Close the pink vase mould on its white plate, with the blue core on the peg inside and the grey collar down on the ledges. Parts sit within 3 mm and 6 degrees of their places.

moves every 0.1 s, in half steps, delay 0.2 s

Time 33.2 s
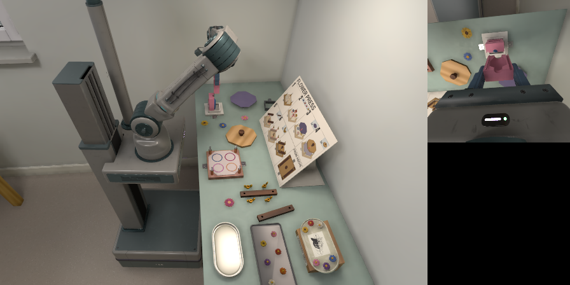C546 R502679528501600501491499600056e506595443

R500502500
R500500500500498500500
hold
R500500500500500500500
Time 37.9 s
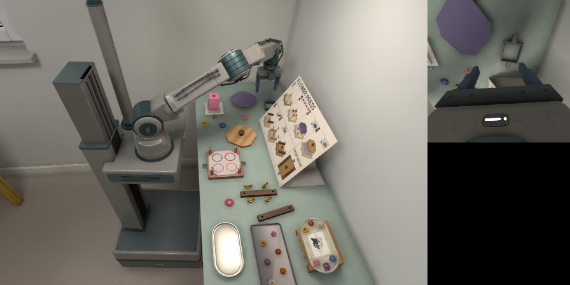C546 R573697535500600500600500505088e520622465

R520566502500516500500
R510552501
R504532500500500498500
R500518500
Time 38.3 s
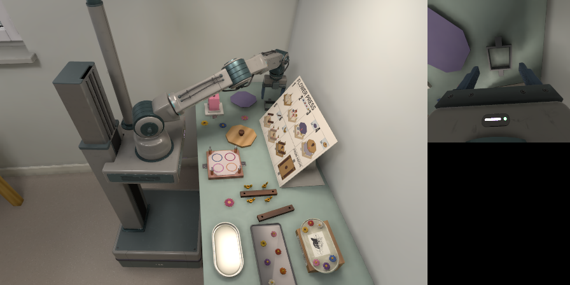C546 R578710535500600500600500495088e522631469

hold
hold
hold
hold
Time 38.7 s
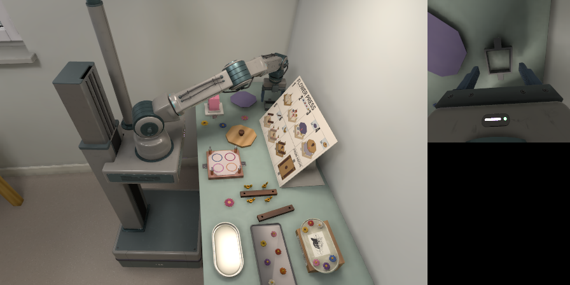C546 R578711535500600500600500495088e522632470

R502516502
R502532504
R502540506
R502536504e508528501
R502526502e506522498
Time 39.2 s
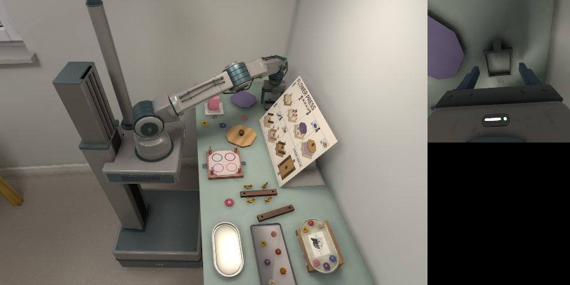C546 R578718536500600500600500495088e523635471

R500518500500500500464e502510498
hold
R498502500
hold
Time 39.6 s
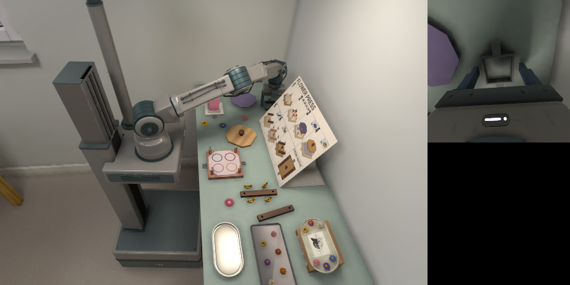C546 R578721536500600500600500495064e524638471

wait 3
R500482500
R498458500
R494428499
R484412497500498500500
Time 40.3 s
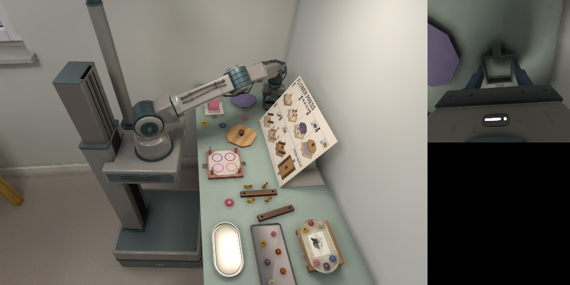C546 R578718536500600500600500495064e523636471

R470406497500496500500
R451410496500496500500
R431424494500496500500
R415440491500494500500e470422456
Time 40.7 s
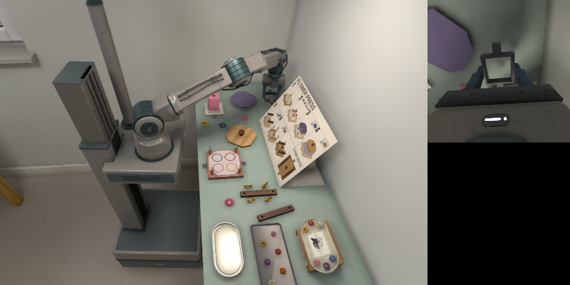C546 R572698536501600500600499497064e520622466

R403460490500494502500e468430457
R397474491500494502500e465434463
R391488491500494502500e463438469
R387496490500494500500e462444475
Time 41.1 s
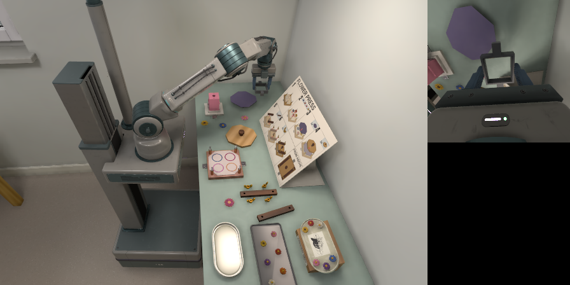C546 R553689533501600500600499501064e513606458

R389500489500494500500
R389500491500494500500
R389500489500494502500
R389500489500494502500
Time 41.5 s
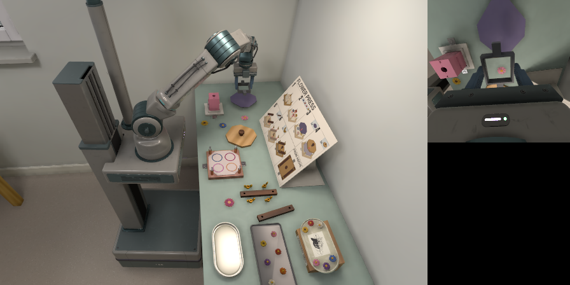C546 R529688531502600500600498506064e504595454

R393498491
R399500492500498500500e462468499
R421508495
R451518494
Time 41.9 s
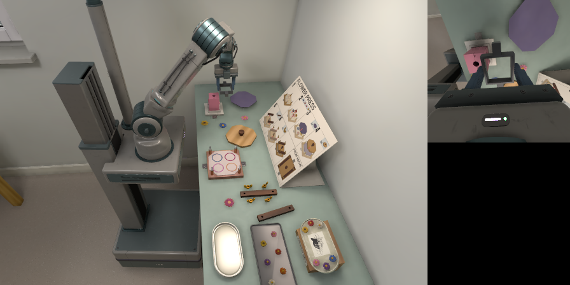C546 R506689529502600500600498509064e494586453

R478518498
R492512501
hold
hold
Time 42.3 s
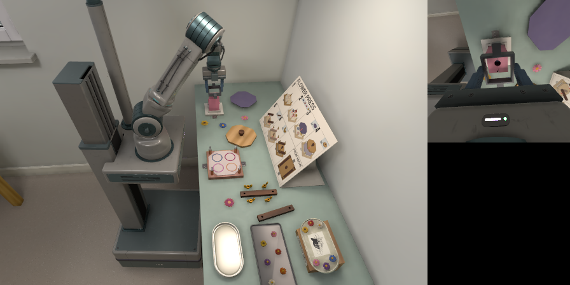C546 R500692528502600500600498509064e493585454

hold
R500512498
R500524498
R500526498
